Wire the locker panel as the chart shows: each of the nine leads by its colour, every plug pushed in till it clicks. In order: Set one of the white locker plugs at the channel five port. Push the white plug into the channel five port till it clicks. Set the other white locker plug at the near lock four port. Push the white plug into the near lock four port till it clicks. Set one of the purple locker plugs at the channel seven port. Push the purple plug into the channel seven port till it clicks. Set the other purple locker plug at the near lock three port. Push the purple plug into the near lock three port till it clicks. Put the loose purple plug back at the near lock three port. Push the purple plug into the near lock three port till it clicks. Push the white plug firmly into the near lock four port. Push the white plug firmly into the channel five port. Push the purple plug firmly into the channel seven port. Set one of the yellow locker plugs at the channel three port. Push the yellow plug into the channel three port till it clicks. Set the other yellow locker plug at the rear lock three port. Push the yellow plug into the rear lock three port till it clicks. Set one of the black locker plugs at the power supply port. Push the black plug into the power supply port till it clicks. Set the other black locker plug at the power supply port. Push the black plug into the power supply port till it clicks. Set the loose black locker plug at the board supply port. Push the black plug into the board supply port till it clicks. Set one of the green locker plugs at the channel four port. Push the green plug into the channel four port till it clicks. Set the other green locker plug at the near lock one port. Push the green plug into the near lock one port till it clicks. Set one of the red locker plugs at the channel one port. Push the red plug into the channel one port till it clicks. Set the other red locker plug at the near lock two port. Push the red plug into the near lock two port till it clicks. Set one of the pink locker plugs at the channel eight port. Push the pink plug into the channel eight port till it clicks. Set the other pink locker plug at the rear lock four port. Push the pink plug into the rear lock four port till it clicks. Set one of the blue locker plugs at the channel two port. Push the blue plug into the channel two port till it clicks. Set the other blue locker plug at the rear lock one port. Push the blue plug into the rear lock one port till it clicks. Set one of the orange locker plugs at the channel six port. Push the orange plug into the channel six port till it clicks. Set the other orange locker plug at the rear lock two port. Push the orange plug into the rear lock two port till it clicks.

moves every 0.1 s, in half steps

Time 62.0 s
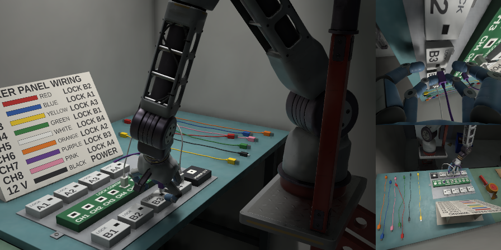C519 R486629491502583555411476539047t518469631i518532630m482519647r482493642e519489468

R500514500
R500516500
R500518502
R500518502
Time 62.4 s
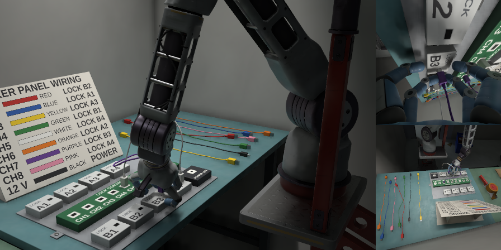C519 R486632491502583555411476539047t518469631i518532630m482520647r482493641e517491467

R500514502
R500506500498498500500
hold
hold
Rm500504500r500490502
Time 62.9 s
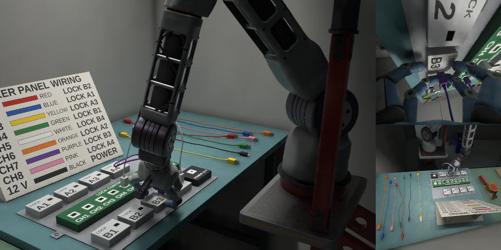C519 R486633491502584555411476538047t518469631i518532630m482520647r482494641e516492467

Rm500507500r500493500
R500504502m500509500r500494499
Rm500506500r500492500
R500500500m500501500r500487504
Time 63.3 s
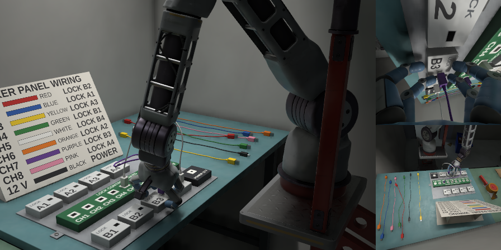C519 R486633491502584555411477538047t518469631i518532630m482528647r482487640e516492467

Rm500497500r500490504
hold
Rr500497503
Rr500498503
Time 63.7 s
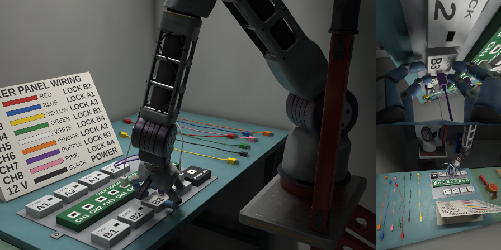C519 R486633491502584555411477538047t518469631i518532630m482525647r482478644e516492467

hold
Rr500496503
Rr500493503
R498500502500500498500r500491503
R497490505498500488500r500487503
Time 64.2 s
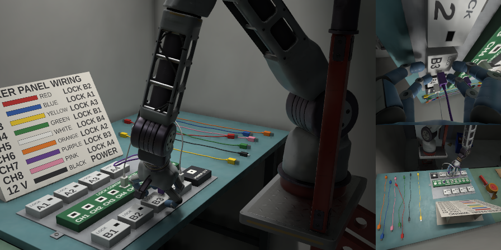C519 R486633491502584555411477538047t518469631i518532630m482525647r482478646e516492467

R495476505495502477500r500486502
R493468505494502471500r500495500
R493470505494500471500r500504499
R494482503495500480500r500508498
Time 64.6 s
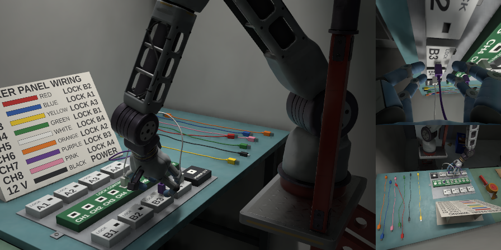C519 R485627492519584551408497539047t518469631i518532630m482525647r482468648e516491471

R498494500r500507499
Rr500505499
hold
Rm500492500r500508500
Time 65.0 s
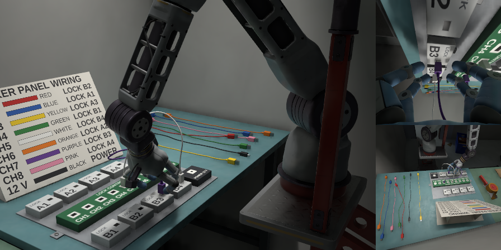C519 R485626492522584550408500540047t518469631i518532630m482525647r482475647e516491472

Rr500507501
Rm500492500r500507501
Rm500491499r500508500
Rm500491499r500510499
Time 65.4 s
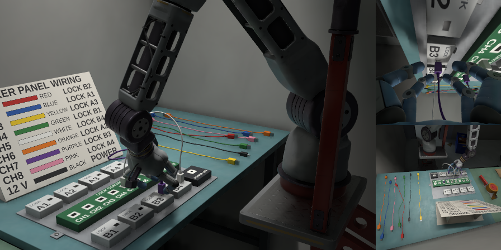C519 R485626492522584550408500540047t518469631i518532630m482514647r482484647e516491472

Rm500491499r500510498
Rm500493499r500508498
hold
Rm500495498r500508498
Rm500492497r500511496
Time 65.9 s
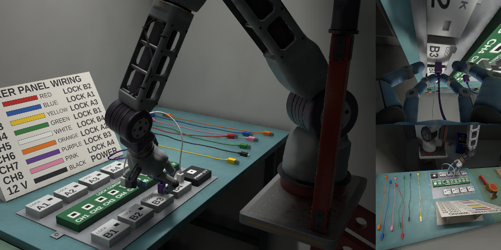C519 R485626492522584550408500540047t518469631i518532630m482509646r482490647e516491472

Rm500490496r500512496
Rm500488495r500513495
Rm500487494r500513493
R500502500r500513494
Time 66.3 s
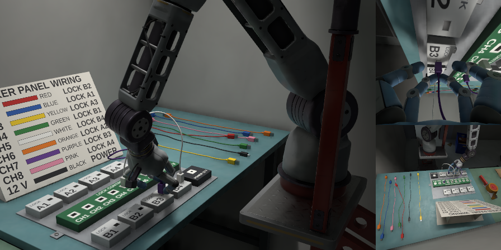C519 R485626492522584550408500540047t518469631i518532630m482508646r482492647e516491472

R500508500
R500514500
R500520500m500497499r500503499
R500522502m500496499r500504499
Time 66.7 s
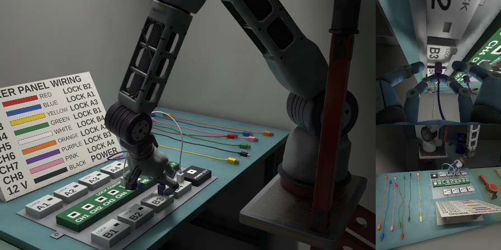C519 R485628492522583551408500540047t518469631i518532630m482508646r482492646e514492471

R500518502m500495499r500506498
R500516500m500493499r500507498
R500508500m500492499r500509499
R500502498r500508499
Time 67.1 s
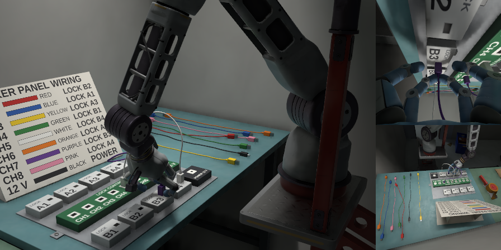C519 R485628492522583551408500540047t518469631i518532630m482508645r482492645e514492471

R500500498
Rm500497498r500504498
Rm500497497r500505497
hold
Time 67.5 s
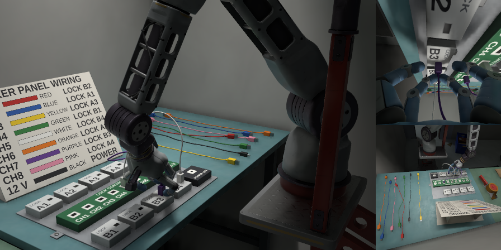C519 R485628492522583551408500540047t518469631i518532630m482508646r482492647e514492471

Rm500506499r500494499
Rm500506499
Rm500506499r500494499
Rm500509501r500492500
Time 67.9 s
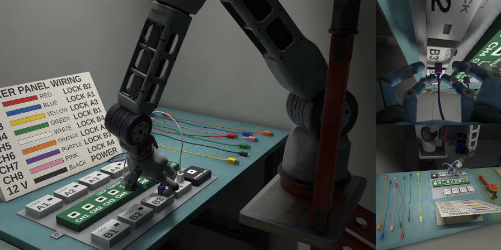C519 R485628492522584551408500540047t518469631i518532630m482513645r482488645e514492471

Rm500506502r500493501
hold
hold
Rr500499501
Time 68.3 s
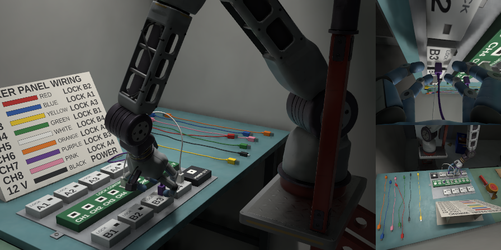C519 R485628492522584550408500540047t518469631i518532630m482519647r482481646e514492471

hold
hold
hold
hold
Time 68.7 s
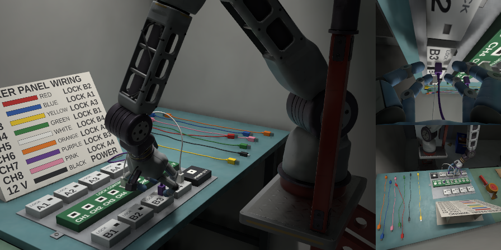C519 R485628492522584550408500540047t518469631i518532630m482520647r482480647e514492471

R497476490499498506500
R495448480496494513500
R497412480495494519500
R503394494493496521500
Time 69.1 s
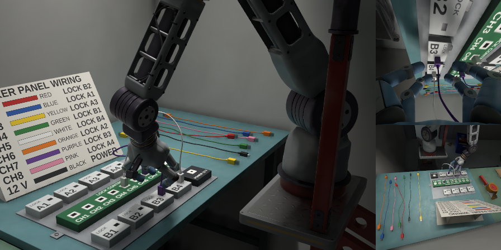C519 R484618489513586549407493537047t518469631i518532630m482520647r482480647e525484472

R524402529493494511500
R544430569497490490500
R555462593495482462500
R560486601492472441500
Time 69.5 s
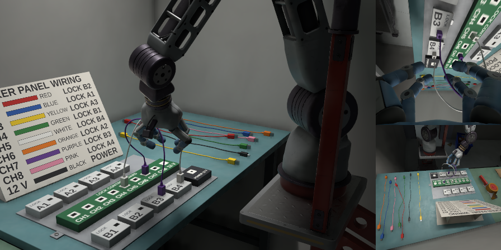C519 R492601501514588546404500529047t518469631i518532630m482520647r482480647e543474482

R558504601482466432500
R556510595472464429500
R551512592462466431500
R547512588453470436500
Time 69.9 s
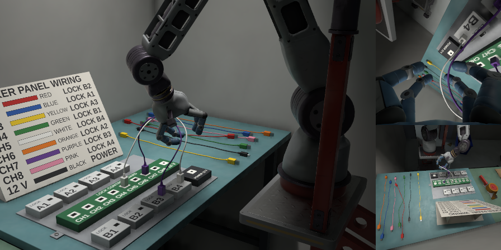C519 R505602521546581536413550498047t518469631i518532630m482520647r482480647e535478493

R544514587442474444500
R542516587433476451500
R543518591426478460500
R545522595419482469500
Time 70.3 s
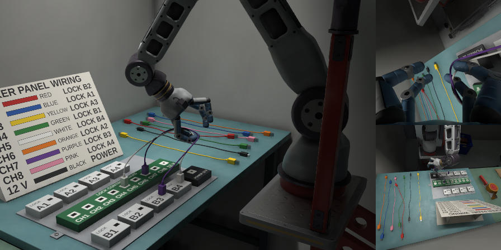C519 R514605539570571508439565454051t518469631i518535631m482520647r482480647e524486511

R548528598415488482500
R551538604412492492500
R551556602415494502500m500495499
R550570598422498507500m500488499
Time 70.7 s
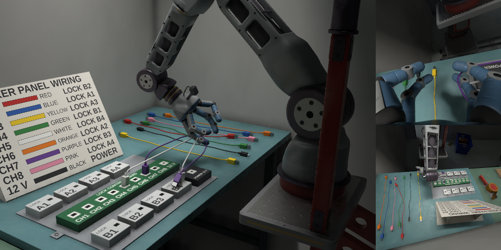C519 R522612556576560475448533421048t518469631i518533630m482537648r482480647e520502539

R540570571444502506500m500487499
R519562536468502502500m500492499
R506534511486500502500
hold
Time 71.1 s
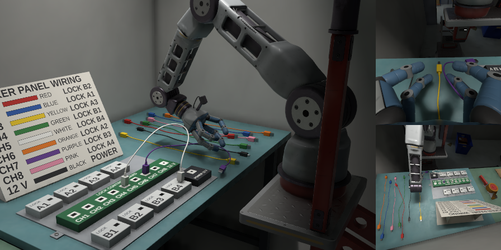C519 R529625568574549454447500415048t518469631i518532630m482521647r482480647e520517556

R500500498
hold
hold
hold
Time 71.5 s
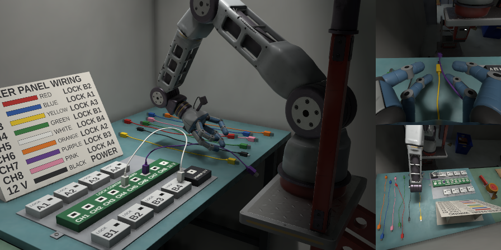C519 R529625568574550454447500415047t518469631i518532630m482520647r482480647e520517555

hold
hold
hold
hold
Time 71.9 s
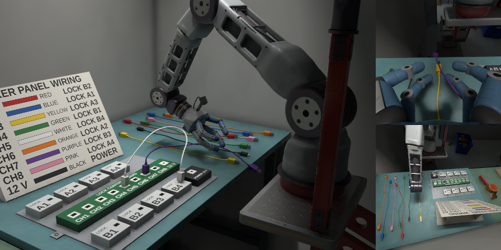C519 R529625568574550454447500415047t518469631i518532630m482520647r482480647e520517555

hold
hold
Rm500493501r500508500
Rm500492500
Rm500492499r500509499
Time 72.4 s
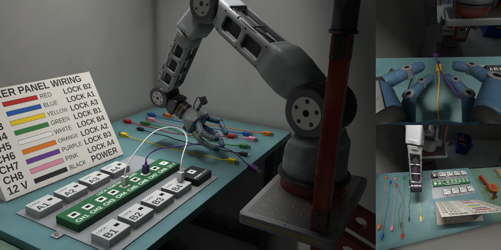C519 R529625568574550454447500415047t518469631i518532630m482516647r482485647e520517555

Rm500490498r500509498
hold
Rm500495499
hold
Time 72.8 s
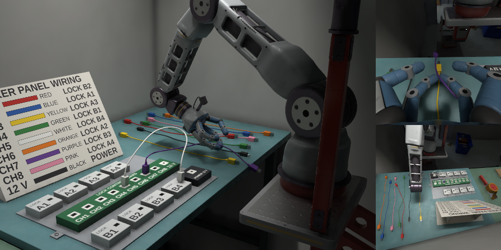C519 R529625568574550454447500415047t518469631i518532630m482507646r482493646e520517555

hold
hold
hold
hold
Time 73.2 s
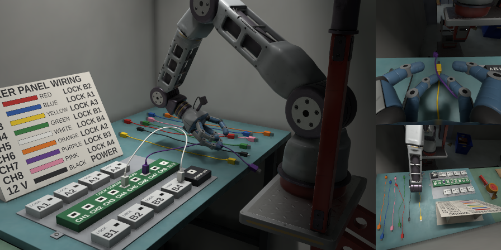C519 R529625568574550454447500415048t518469631i518532630m482507646r482493645e520517555

R500486500
R497470496500502500500
R489454493
R477448491500504500500
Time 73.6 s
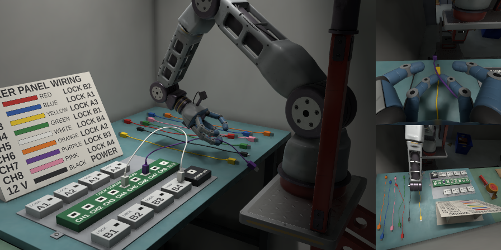C519 R528620567573550454447500415048t518469631i518532630m482507646r482493645e521513553

R460454489
R448468491500504498500
R438486492500504498500
R435498497
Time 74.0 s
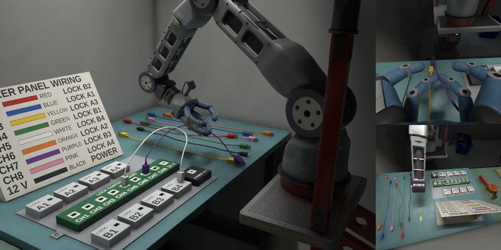C519 R518612565572550452444500417048t518469631i518532630m482507646r482493645e519512549

R434506503498502500500
R437512509500504500500
R439522514
R444530516
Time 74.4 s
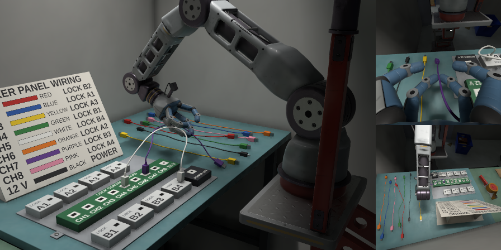C519 R504615567571550451443501418048t518469631i518532630m482507646r482493645e512521550

R456542516
R470552514
R485548508
R494536503
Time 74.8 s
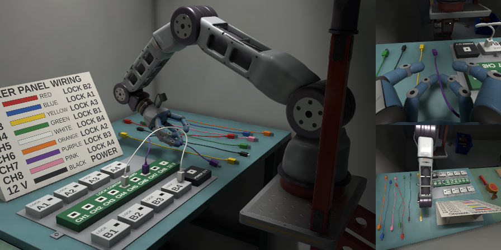C519 R496625570571550451443500418048t518469631i518532630m482507646r482493645e506533553

R498520500
hold
hold
Rm500508501r500491501
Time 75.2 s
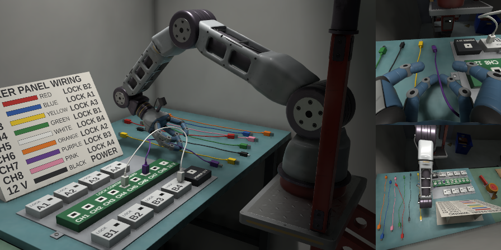C519 R496627570571550451443500418048t518469631i518532630m482507646r482493645e506535553

Rm500508500r500492501
Rm500508500r500491501
Rm500508500r500493500
Rr500495500
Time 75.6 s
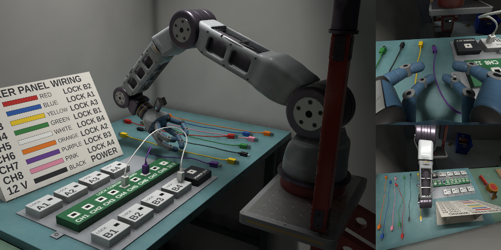C519 R496627570571550451443500418048t518469631i518532630m482515646r482485646e506535553

hold
hold
hold
hold
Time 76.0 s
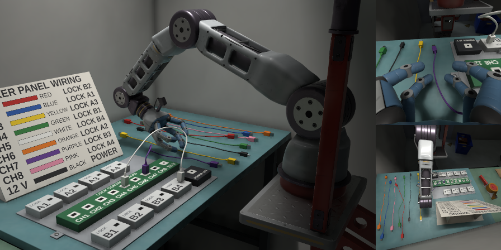C519 R496627570571550451443500418047t518469631i518532630m482520646r482481646e506535553

R509476495
R524456487500498500500
R556462468500490500500
R580486454498480500500
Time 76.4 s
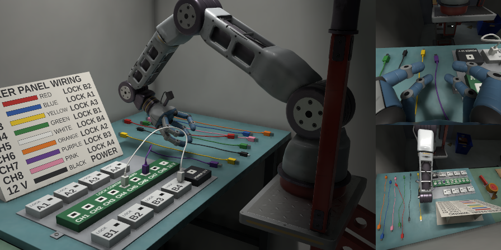C519 R505621565574550454447500415047t518469631i518532630m482520646r482481646e509525550

R571512458498482500500
R545532474500490500500
R521528489500496500500
hold
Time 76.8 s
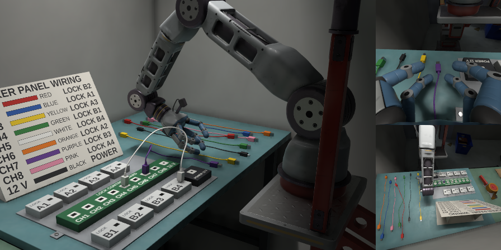C519 R514625560577550459453500412047t518469631i518532630m482520646r482481646e511520548

hold
hold
R511506494500496500500
R522516487500494500500
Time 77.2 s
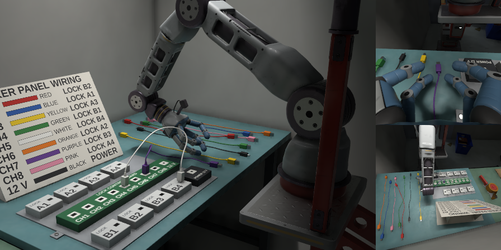C519 R515626559577550461455500411047t518469631i518532630m482520646r482481646e510520547

R536528481500494500500
R541534478500494500500
R536534481
R523528489
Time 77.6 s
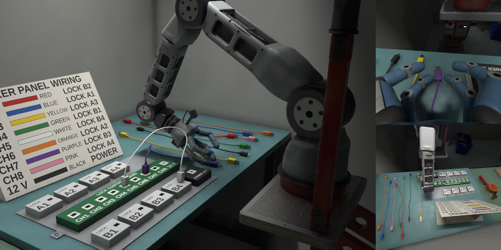C519 R523633555578550463458500409047t518469631i518532630m482520646r482481646e510520547

R512516496
hold
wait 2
Rm500489498r500512496
Rm500486495r500514495
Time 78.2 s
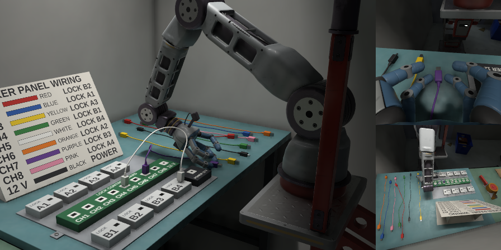C519 R524634555578550463458500409047t518469631i518532630m482519646r482482646e510521548

Rm500486495r500514495
Rm500487494r500513494
Rm500487494
hold
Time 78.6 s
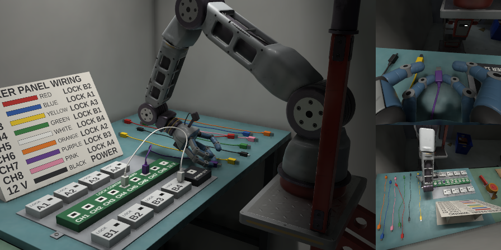C519 R524634555578550463458500409048t518469631i518532630m482514645r482487644e510521548

hold
hold
hold
R500474498503498504500
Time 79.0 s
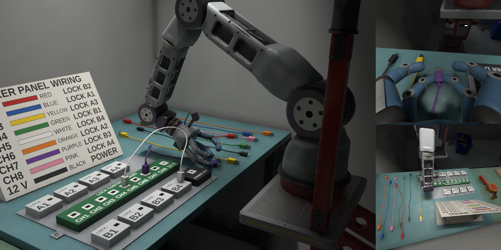C519 R524634555578550463458500409048t518469631i518532630m482514645r482487644e510521548

R502444498509502507500
R499418492527514506500
R498410488543528502500
R496410482551538501500
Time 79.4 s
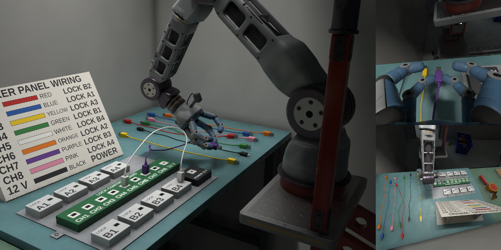C519 R523617553572561466446519418048t518469631i518532630m482514645r482487644e519504540

R491422479553542503500
R488430475551544501500
R486436474549544501500
R484442470549546501500
